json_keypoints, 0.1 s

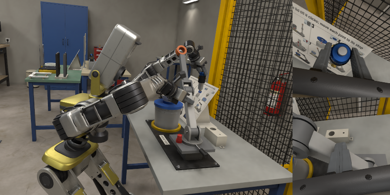R 419 173 259, 60 65 -46, 74 -68 0, 0. L 411 586 344, 41 55 -73, 80 -60 0, 37. Base. Camera 553 -816 538, -33 91 -27, 93 36 8
{"right": {"points": [346.6, 94.4, 314.6, 411.5, 179.5, 259.4, 426.2, 166.0, 259.5]}, "left": {"points": [361.8, 520.2, 431.0, 434.2, 569.1, 343.9, 388.5, 603.5, 344.0]}, "base": [0.0, 0.0, 0.000]}

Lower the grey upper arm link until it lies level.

{"right": {"points": [350.8, 88.9, 339.2, 406.8, 183.8, 289.9, 426.7, 168.7, 289.9]}, "left": {"points": [360.7, 520.5, 432.1, 418.6, 580.5, 345.1, 402.6, 592.5, 345.1]}}
